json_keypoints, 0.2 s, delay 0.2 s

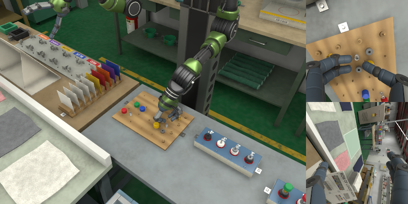R 649 -363 402, 87 -22 -44, 43 -11 90, 126, tips 0 -75 146, 12 74 147, -12 74 147. L 502 200 47, 0 0 -100, 93 -38 0, 19, tips 0 19 129, 12 -18 131, -12 -18 131. Base. Camera 1138 626 897, -56 -45 -69, -61 79 -1
{"right": {"points": [544.0, -337.2, 454.3, 617.5, -355.6, 336.0, 679.7, -371.1, 467.3], "thumb": [0.0, -74.9, 145.6], "index": [11.5, 73.7, 146.7], "middle": [-11.5, 73.7, 146.7]}, "left": {"points": [502.3, 199.9, 167.2, 520.1, 192.5, 47.1, 483.6, 207.4, 47.3], "thumb": [0.0, 18.7, 129.4], "index": [11.5, -17.8, 130.6], "middle": [-11.5, -17.8, 130.7]}, "base": [0.0, 0.0, 0.000]}

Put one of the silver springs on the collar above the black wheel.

{"right": {"points": [543.9, -337.1, 454.4, 617.4, -355.4, 336.1, 679.6, -370.9, 467.4], "index": [11.5, 73.6, 146.8], "middle": [-11.5, 73.6, 146.8]}, "left": {"points": [502.8, 191.7, 160.5, 521.5, 184.8, 40.6, 484.8, 199.4, 40.5], "thumb": [0.0, 19.0, 129.3], "index": [11.5, -18.1, 130.5], "middle": [-11.5, -17.4, 130.7]}}
